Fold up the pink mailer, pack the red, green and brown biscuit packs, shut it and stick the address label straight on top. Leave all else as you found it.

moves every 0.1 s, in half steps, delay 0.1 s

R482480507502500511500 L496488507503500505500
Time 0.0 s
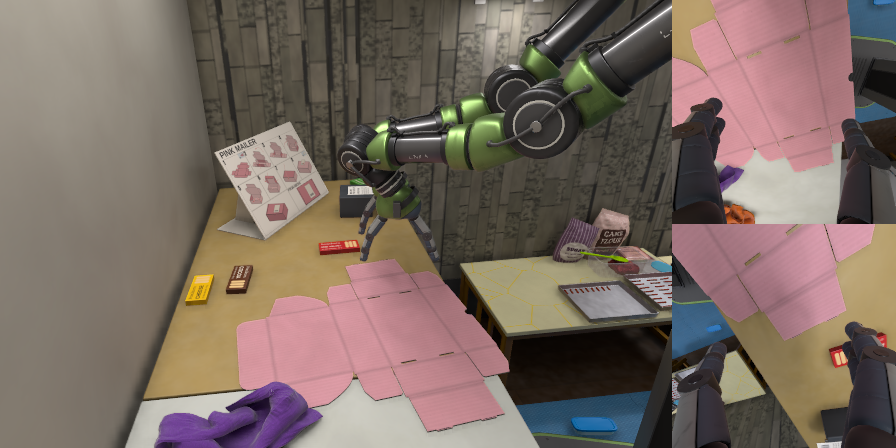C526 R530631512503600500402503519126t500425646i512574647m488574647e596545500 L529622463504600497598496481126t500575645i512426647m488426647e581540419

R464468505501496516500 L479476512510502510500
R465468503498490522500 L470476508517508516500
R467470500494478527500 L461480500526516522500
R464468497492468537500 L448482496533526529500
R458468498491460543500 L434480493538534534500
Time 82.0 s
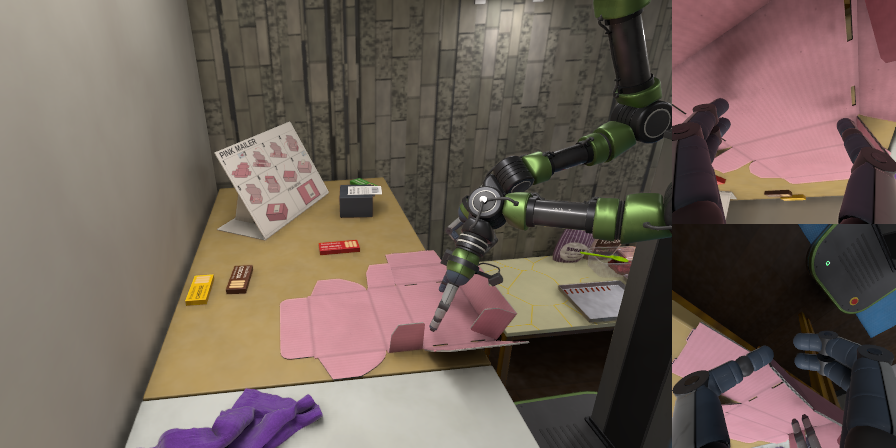C526 R582653519488599489584504446020t500481629i512518630m488518630e687571530 L552652458472595513460501408120t500569646i512433647m488432647e649580421

L502534498
L505532497
L505532497
L507532497
hold
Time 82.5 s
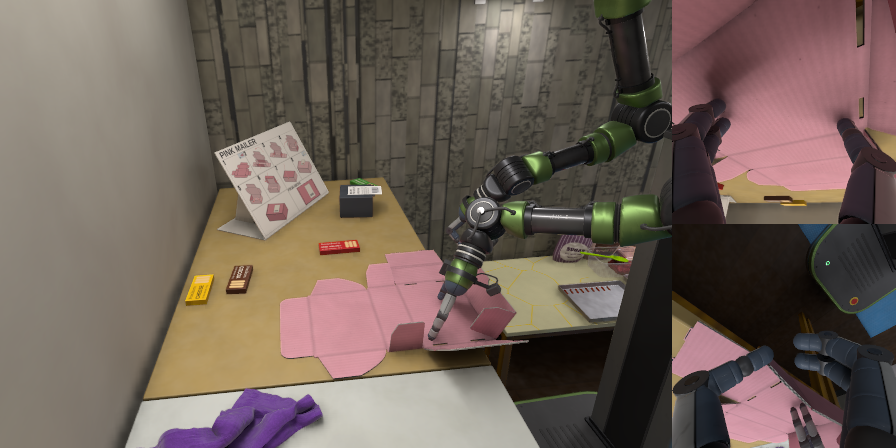C526 R583653519488599489584504446020t500481629i512518630m488518630e687571530 L551657458472595515460503408121t500570645i512430645m488432647e647580421

Lt500499500i500503502
hold
Lt500498501
hold
R493510494 Lt500498501i500504503
R481528492 Lt500497501
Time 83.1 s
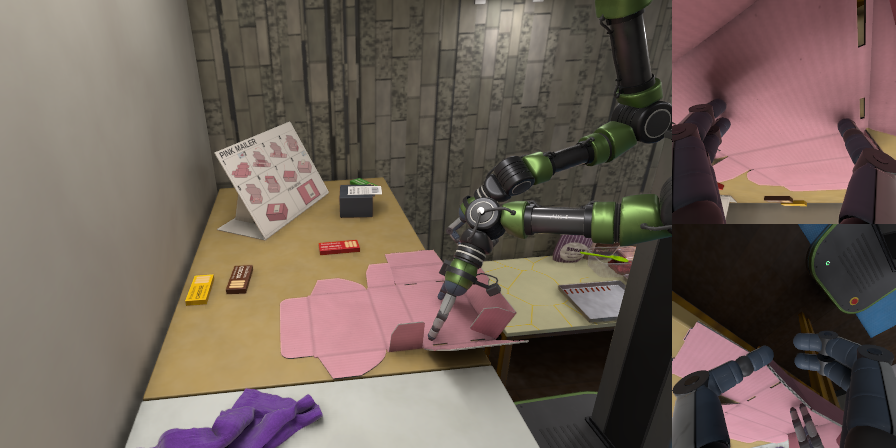C526 R583653519488599489584504446020t500481629i512518630m488518630e687571530 L551657458473595515460503408122t500570645i512431645m488432647e647580422

R467538489
R459538490
R450526494 Li500505502
R441514500
R433508499497502495500 Li500505503
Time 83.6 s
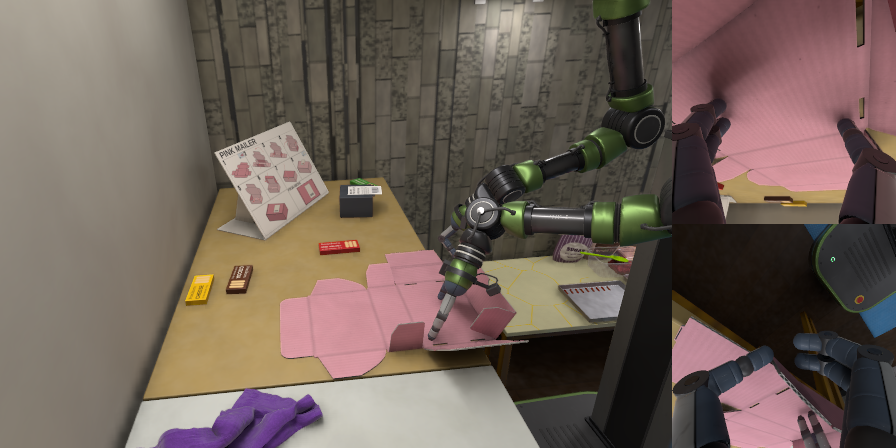C526 R576658517488599489584504446020t500481629i512518630m488518630e680575529 L551657458473595515460503408121t500570645i512430646m488432647e647580421

R428506492493502486500 Lt500497502i500506503
R437504481484510470500 Lt500496502
R451498472471522453500
R468492467462530447500 Li500506502
R482488466461536451500
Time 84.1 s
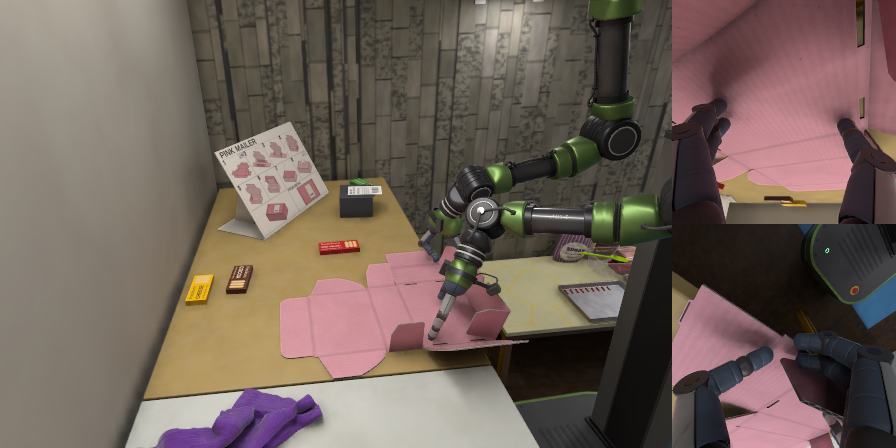C526 R564660516500598482581489442020t500481629i512518630m488518630e663580524 L551657458473595515460503408121t500570645i512431647m488432647e647580421

R495488466464538458500 Li500507502
R499490467467540463500 Lt500495501
R499494465468542469500
R499496463471544474500
R498496461474546478500m500501501 Li500508503
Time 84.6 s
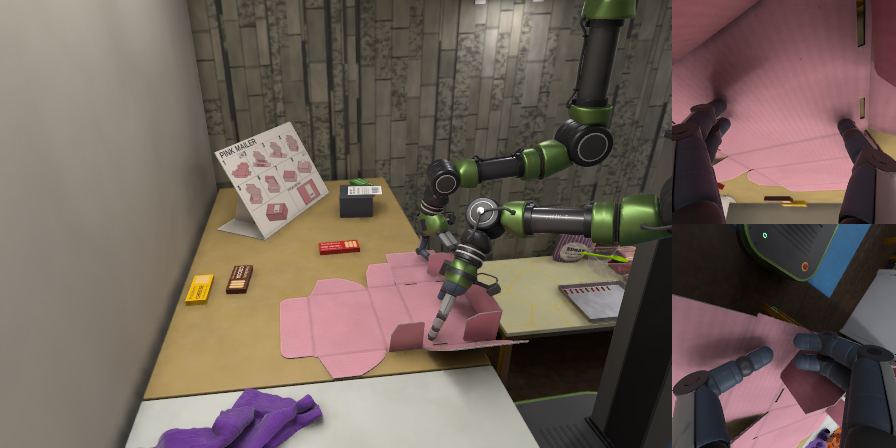C526 R562657509519587454556452432019t500481629i512518630m488517630e648581522 L551657458473595515460503408122t500570645i512431646m488432647e647580421

R500498461475546481500m500502501
R497498456477550483500 Lt500494502
R497500446478552485500 Li500509503
R503500437484546487500
R513502435493530486500i500503502m500499500
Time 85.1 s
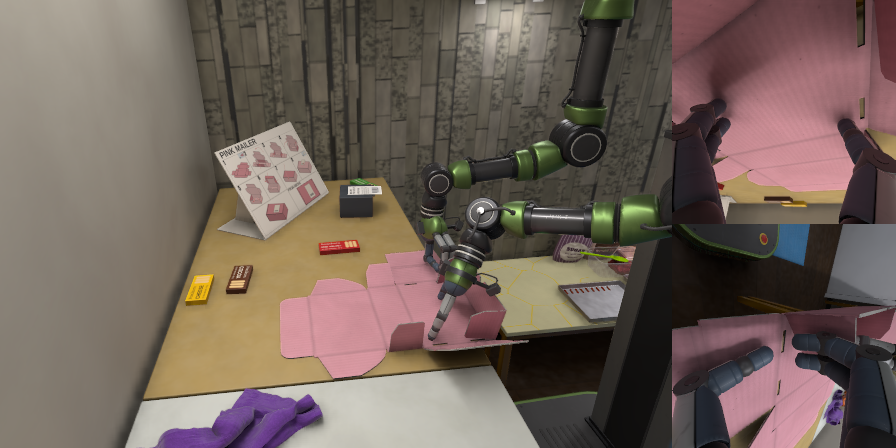C526 R561656500511574434524434429019t500481629i512516629m488518631e646581522 L551657458473595515460503408121t500570645i512430646m488432647e647580421

R524502442499514484500 Lt500494503i500510504
R534502452502506482500
R540502463504502482500 Lt500493503
R542502476501500484500 Lt500493502i500511503
R536502485 Lt500496501i500507502m500501500
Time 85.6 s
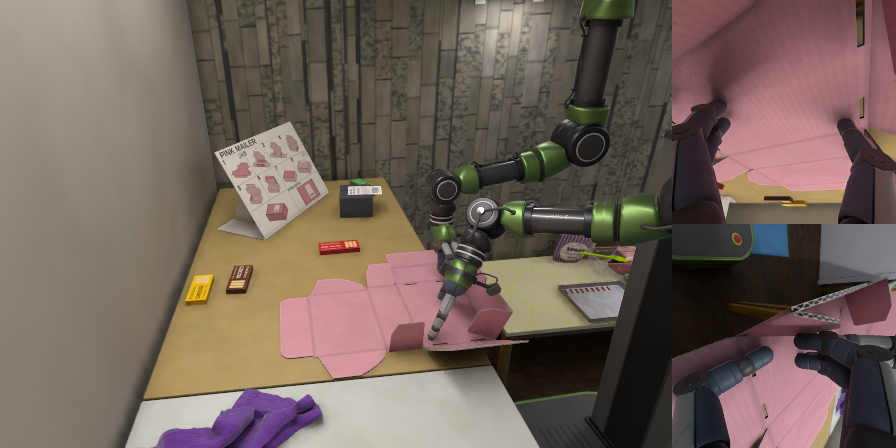C526 R565656490509572431508430429020t500481629i512518631m488518631e647581522 L551657458473595515460503408121t500570646i512431646m488432647e647580421

R526502491m500501500 Lt500494502i500506502m500504501
R518502493501500496500 Lt500491503i500508503m500507502
Lt500491502i500508502
R498504500500500500500t500500501i500499499 Lt500493502i500507502m500503501
R476506509498500508500 L507532497498498502500i500507502m500500499
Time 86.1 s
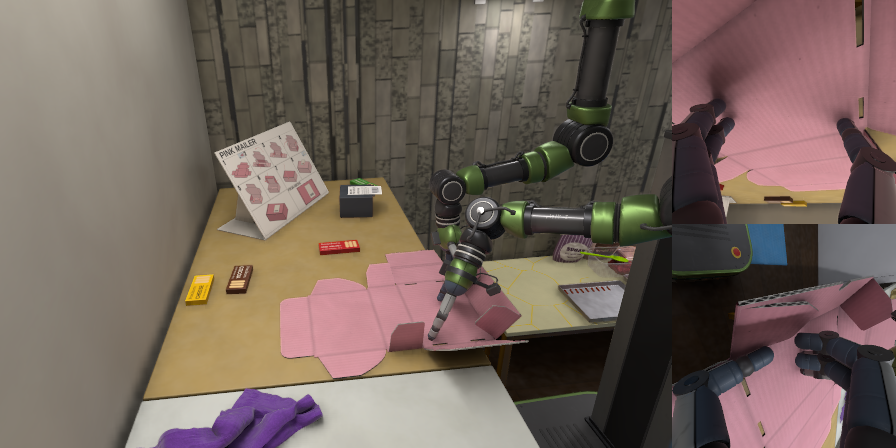C526 R570655487513572432504431428020t500481628i512519631m488518631e649581522 L551657458473595514460502408118t500569646i512430646m488437648e647580421

R451504519497500514500t500499502 Lt500495501i500506502m500498499
R429500526498500518500 Lt500496501i500505502m500497499
R432476523499500516500 Lt500497501m500497499
R450438514t500500499 Li500504502m500497499
R476404505t500500499 Lt500498501
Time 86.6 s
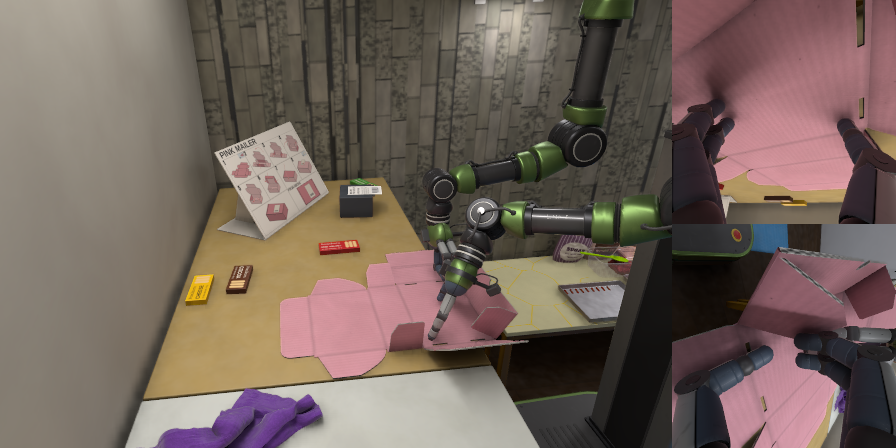C526 R562655490508572431509430429020t500481630i512518630m488518631e645581522 L551657458472595515460502408119t500570645i512430645m488436648e647580421

R498384498502500502500 Li500503502
R532400494506500499500 Lm500499500
R572438488511500498500 Lm500499500
R605474485515500497500
R624496480517500497500
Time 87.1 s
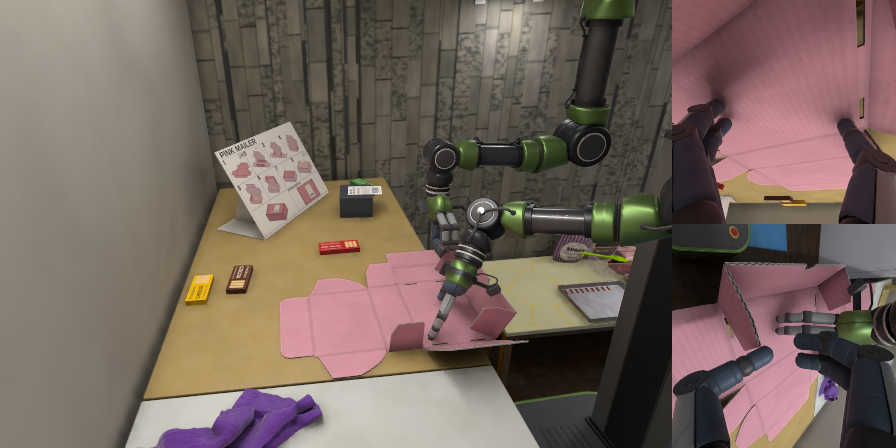C526 R562636491506574433511433427020t500481629i512518630m488518631e649581522 L551657458472595515460502408121t500570645i512430645m488433647e647580421

R628508481519500498500
R628518481519500498500 Lt500499501
R607542485515500497500
R571576490
R522596492504500499500
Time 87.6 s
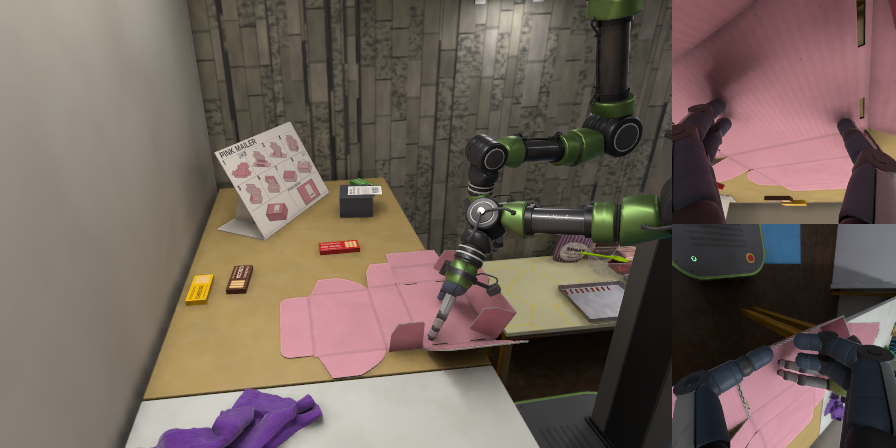C526 R587637488506582443510442419020t500481629i512518630m488518631e670578529 L551657458472595515460502408121t500570645i512430645m488433647e647580421

R475594491
R441568488
R427536489
R435512491
R458502494
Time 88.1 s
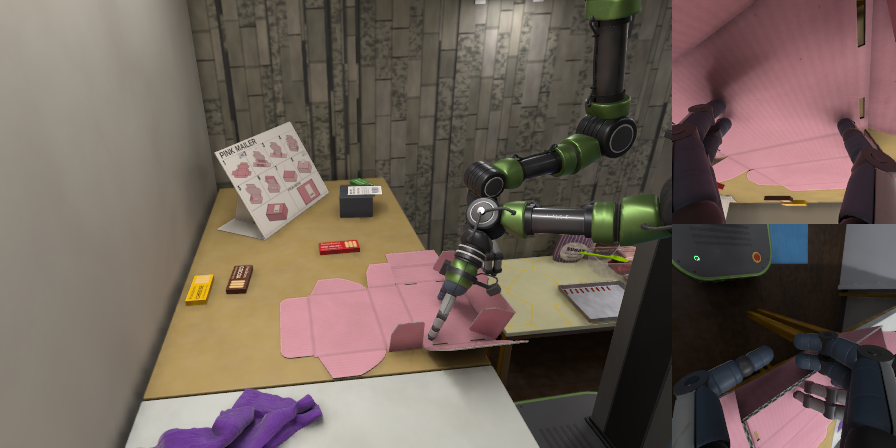C526 R583653486507582444510443418020t500481629i512518630m488519631e664579528 L551657458472595515460502408121t500570645i512430645m488433647e647580421

R484486497
R504460499m500499499
R509430504
R508406512502500500500m500499500
R488412530
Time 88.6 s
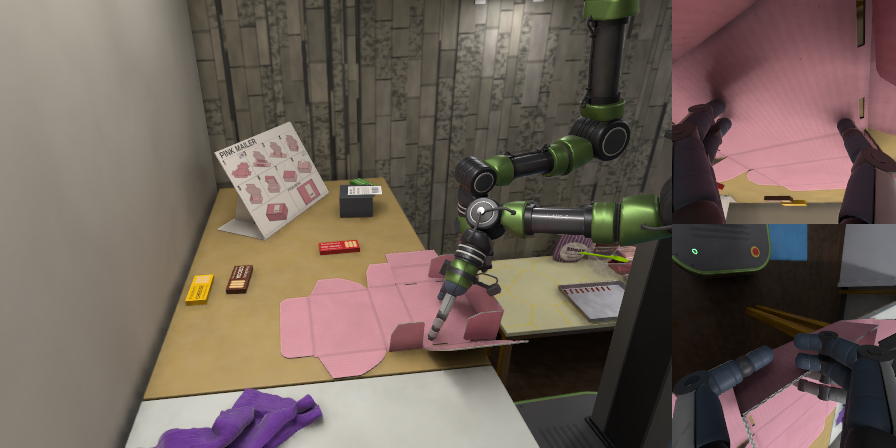C526 R579649486507583444510444418020t500481629i512518630m488518630e661580527 L551657458472595515460502408121t500570645i512430645m488433647e647580421

R459438553504500501500
R430466572506500499500
R414482581508500500500
R408490583508500500500
R404496582510500502500
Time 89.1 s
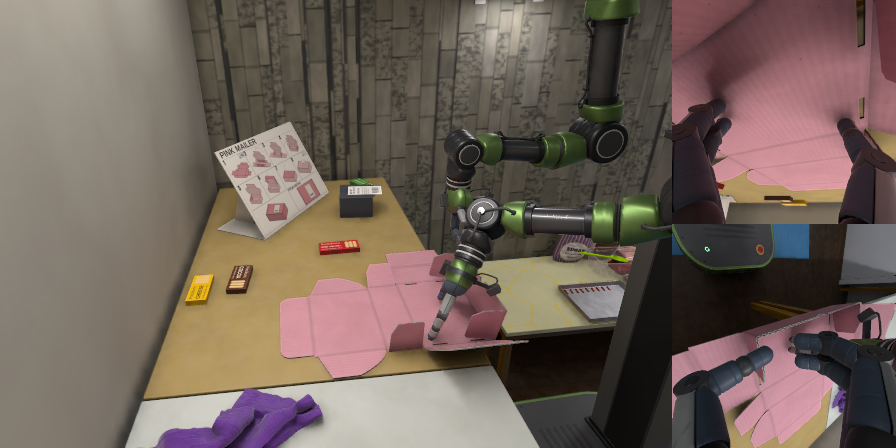C526 R570635497506584446510446416020t500481629i512518630m488518631e657581524 L551657458472595515460502408121t500570645i512430645m488433647e647580421

R399506567510500502500
R392522541512500502500
R384536517512500502500
R381544502514500503500
R381548494514500503500
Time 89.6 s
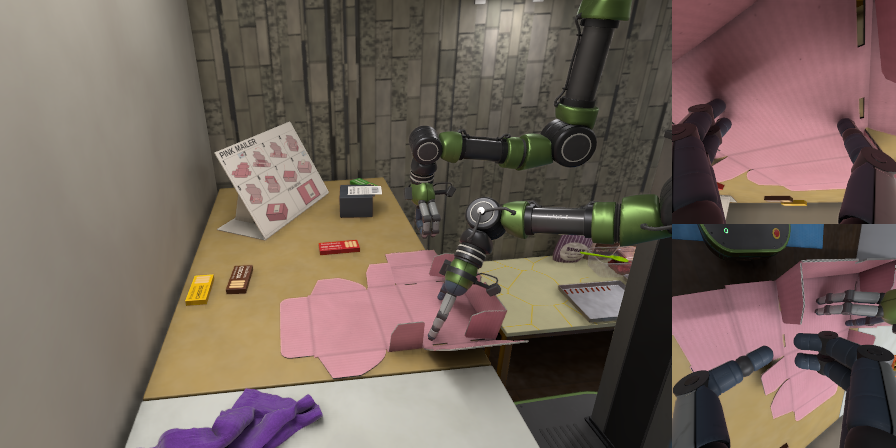C526 R552636509506587451510451414020t500481629i512518630m488518631e637581522 L551657458472595515460502408121t500570645i512430645m488433647e647580421

R382548490514500503500
R392550488510500502500
R413554488
R440562492498500500500
R466570495488500500500
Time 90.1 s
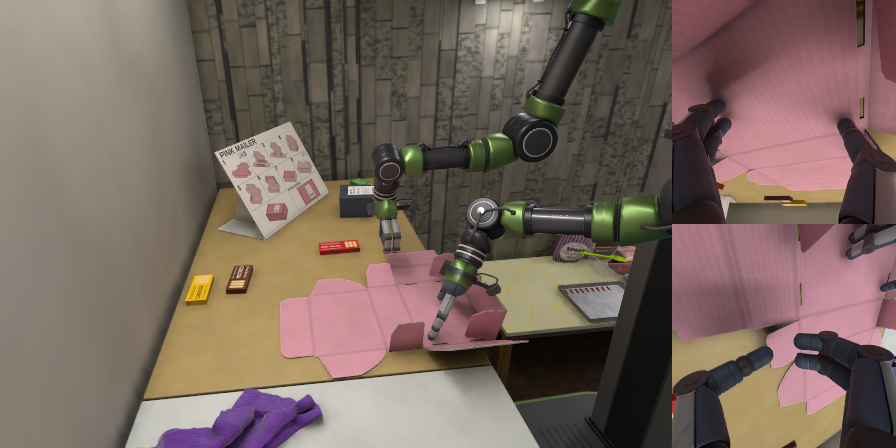C526 R526647508506591458511458410020t500481629i512518630m488518631e613576520 L551657458472595514460502408121t500570645i512430645m488433647e647580421

R487564485482502498500
R501548464484502499500
R506522452
R506496458495500503500
R506476469499500506500
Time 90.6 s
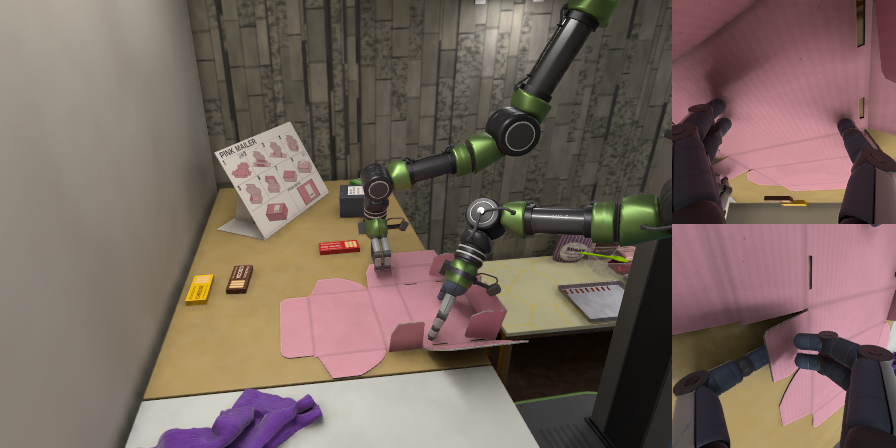C526 R522658503506587451510450414020t500481629i512518630m488518631e605572520 L551657458472595515460502408121t500570645i512430645m488433647e647580421

R506464473499500506500
R506458469499500506500
R508458461499500506500
R508464463499500506500t500501500
R506478473
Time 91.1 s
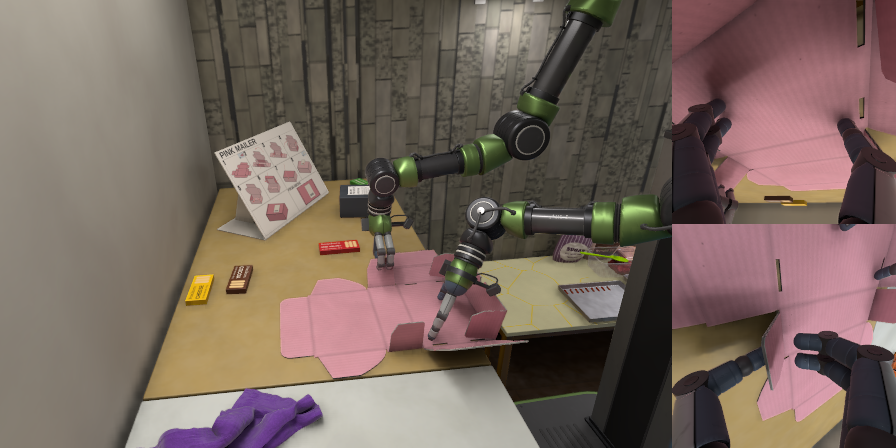C526 R523651497503586450512450414021t500480630i512518630m488518631e610574518 L551657458472595515460502408121t500570645i512430645m488433647e647580421

hold
hold
Rt500502499
R500502498
hold
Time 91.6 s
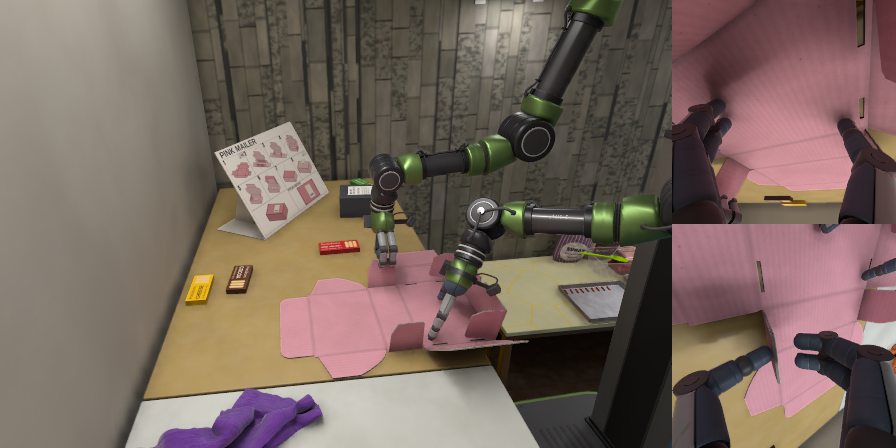C526 R524648494501586449513450415020t500480630i512518630m488518631e612575517 L551657458472595515460502408121t500570645i512430645m488433647e647580421

hold
R498502498
hold
R498502498
hold
Rt500501500
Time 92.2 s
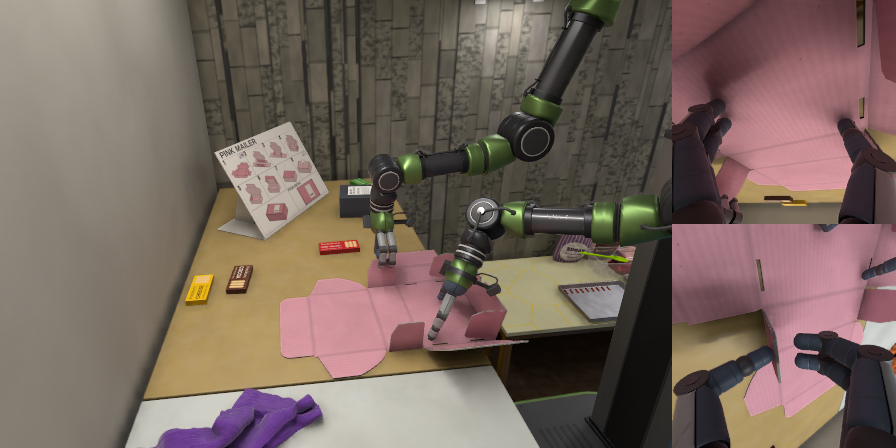C526 R523648494502586449513450415020t500481629i512518630m488518631e612575517 L551657458472595515460502408121t500570645i512430645m488433647e647580421

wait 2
R502496478
R506492458500500502500
R508494440500500500500
R509502435500500498500
R510512433501500494500
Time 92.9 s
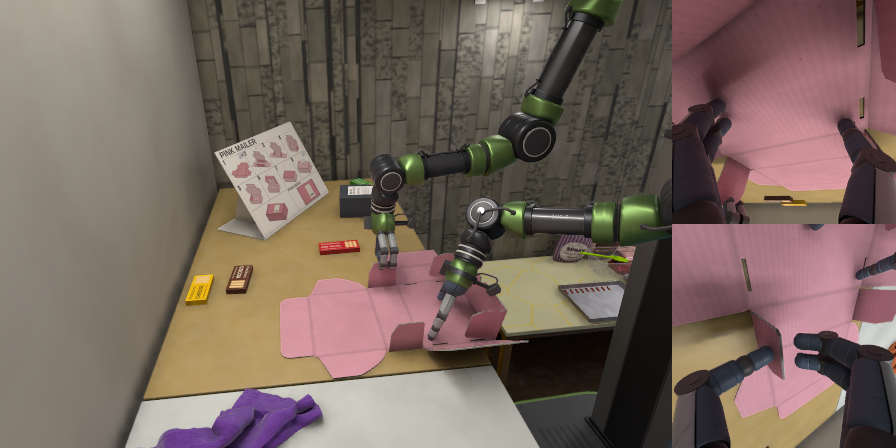C526 R524647489501586449513450415019t500481630i512518630m488518631e612575516 L551657458472595515460502408121t500570645i512430645m488433647e647580421

R509522436501500494500
R509532445501500494500
R508538453501500494500t500500499
R505538464t500499500
R505536475501500496500t500499500
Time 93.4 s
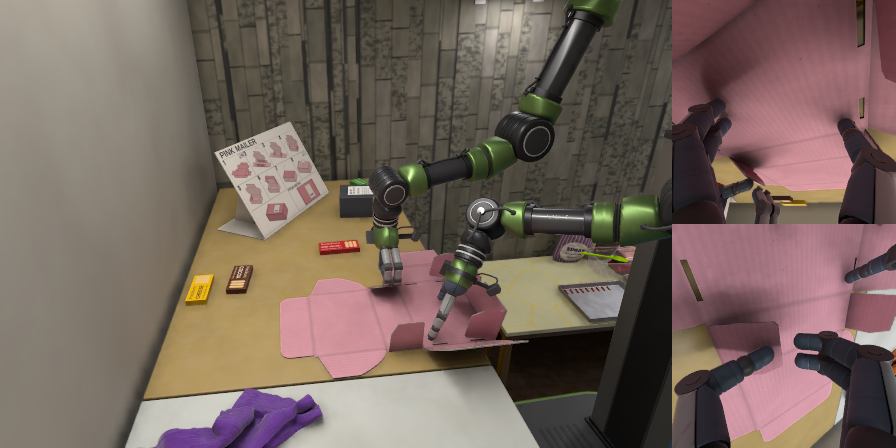C526 R525650478504587450511450414019t500482629i512518630m488518631e609573511 L551657458472595515460502408121t500570645i512430645m488433647e647580421

R503530484
R504524489
Rt500500501
R502504498
R500484508
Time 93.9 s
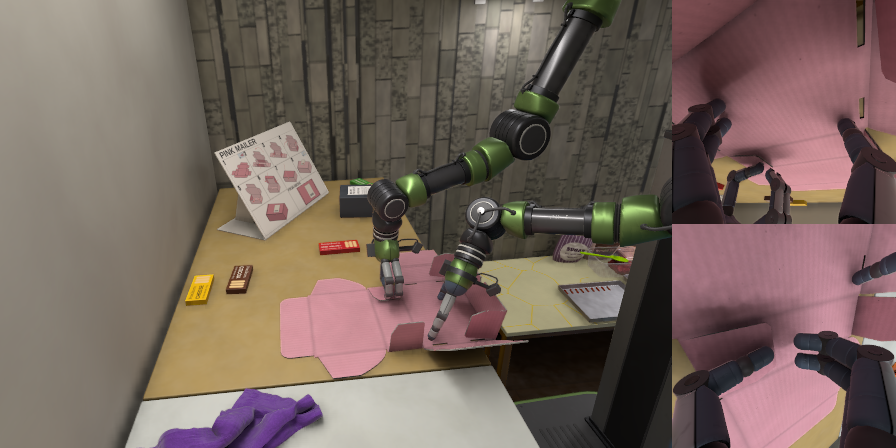C526 R526657473506587450510450414019t500481629i512518630m488518631e605571509 L551657458472595515460502408121t500570645i512430645m488433647e647580421

R500464522499500504500t500498501
R496450542499500506500
R494450558498500508500
R492462568498500508500
R492478570501500504500
